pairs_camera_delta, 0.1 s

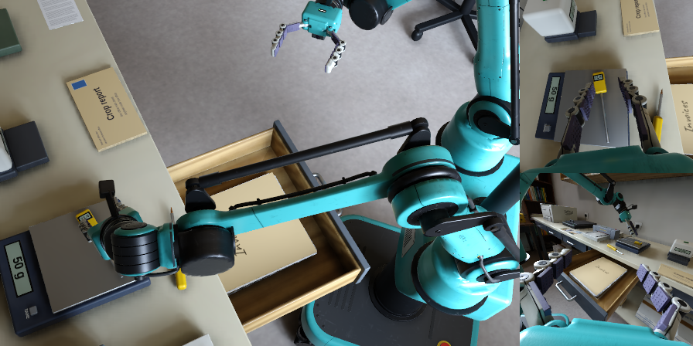R 88 -246 1188, -40 81 -43, -91 -33 24, 116. L -298 86 1017, -46 -10 88, 80 -48 36, 47. Camera 1188, 7 -50 -86

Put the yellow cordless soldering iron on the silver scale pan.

R: rotation rx=+0.0 ry=+0.0 rz=+0.1 | L: position x=+60 y=+20 z=-7 rotation rx=-4.4 ry=+6.8 rz=+7.3 grip=-2
